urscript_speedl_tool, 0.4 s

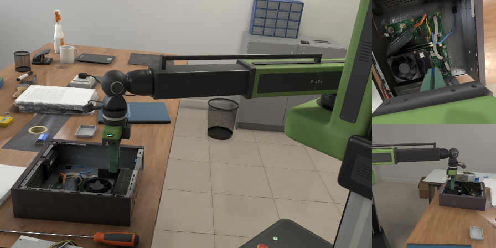R -164 599 989, -1 100 0, 3 0 100, 6. Camera 689, 3 41 91, 100 -8 0

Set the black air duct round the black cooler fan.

speedl(in_tool([0.002, 0.002, 0.022, 0.00, 0.00, 0.00]), a=5)
rq_move(254)
